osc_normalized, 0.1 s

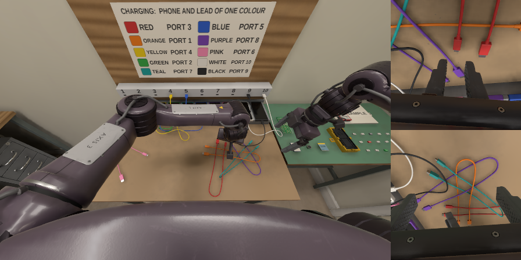R 410 -360 177, 3 25 -97, -99 12 0, 110. L 469 -169 59, 38 -11 -92, 27 96 0, 24. Base. Head 0 55. Camera 127 -4 637, 57 0 -82, 0 -100 0

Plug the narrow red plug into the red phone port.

[-0.001, 0.001, -0.003, 0.000, 0.000, 0.000, -1.00, -0.003, 0.001, -0.012, 0.000, 0.000, 0.000, 0.56, 0.000, 0.000, 0.000, 0.000, 0.000]
